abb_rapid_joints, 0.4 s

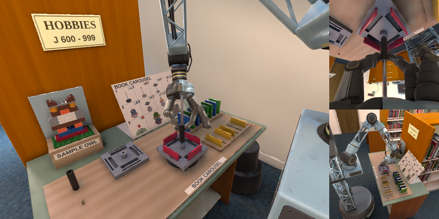R joints -30 45 -51 120 49 73 88, 510 5 165, -35 39 -85, -79 -62 4, 15, tips 0 -20 175, 30 95 177, 0 18 177, -30 94 177. Torso joints 550. Camera 182 450 499, 62 -66 -43, -74 -67 -5
MoveAbsJ [-29.8,44.7,-50.9,120.0,49.2,73.3,88.1], vmax, fine, tool0;
g_MoveTo 14.9;
Set_thumb [0.0,-20.0,175.0];
Set_index [30.3,94.5,176.6];
Set_middle [0.0,18.2,177.3];
Set_ring [-30.3,94.5,176.6];
Set_torso [550.0];

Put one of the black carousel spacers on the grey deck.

MoveAbsJ [-29.4,45.4,-50.3,120.0,50.0,72.5,87.6], vmax, fine, tool0;
g_MoveTo 0.6;
Set_thumb [0.0,-5.0,169.2];
Set_index [30.3,94.2,176.7];
Set_middle [0.0,-6.0,166.7];
Set_ring [-30.3,94.1,176.8];
